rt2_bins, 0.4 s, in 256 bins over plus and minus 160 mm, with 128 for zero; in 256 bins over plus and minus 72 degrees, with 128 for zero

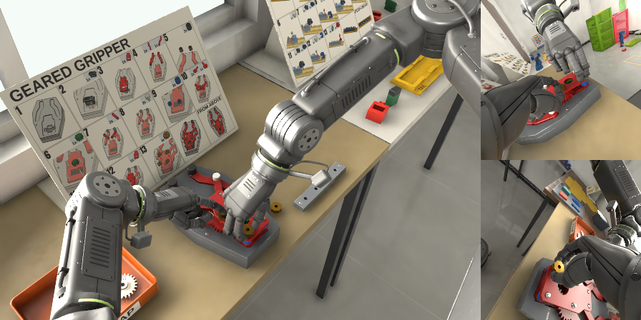R 438 -45 77, 0 -2 -100, 27 96 -2, 16, tips 13 26 104, 19 54 105, 6 55 104, -8 34 48, -18 34 44. L 513 2 65, -32 -17 -93, 14 97 -22, 0, tips 27 -65 79, 24 -93 102, 4 -33 54, -8 -31 50, -19 -31 46. Base. Camera 200 316 701, 40 -56 -72, -80 -59 1

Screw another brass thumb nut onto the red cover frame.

0 128 128 128 128 128 53 250 128 128 128 128 128 128 128 128 128 128 128 128 128 128 128 128 128 128 128 128 128 255 128 128 128 128 129 128 128 128 128 128 128 128 128 128 128 128 128 128
